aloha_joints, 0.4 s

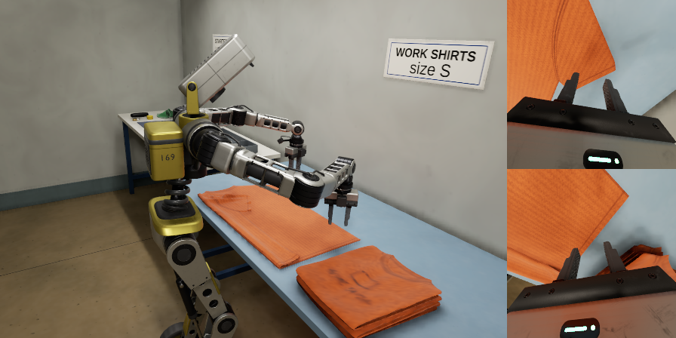R joints 69 48 -75 87 -103 89 -21, 490 -268 104, -1 0 -100, 86 -51 -1, 45. L joints 85 29 -97 54 92 -80 -40, 584 250 109, 0 1 -100, 90 43 0, 45. Torso joints 442. Base. Camera -236 -1246 724, 35 87 -34, 93 -37 2
[1.479, 0.506, -1.692, 0.935, 1.598, -1.394, -0.699, 0.41, 1.210, 0.834, -1.317, 1.526, -1.805, 1.547, -0.368, 0.41, 0.442, 0.000, 0.000, 0.000]

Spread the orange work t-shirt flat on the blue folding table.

[1.474, 0.450, -1.678, 0.808, 1.606, -1.407, -0.818, 0.41, 1.275, 0.643, -1.319, 1.230, -1.816, 1.559, -0.473, 0.41, 0.442, 0.000, 0.000, 0.000]
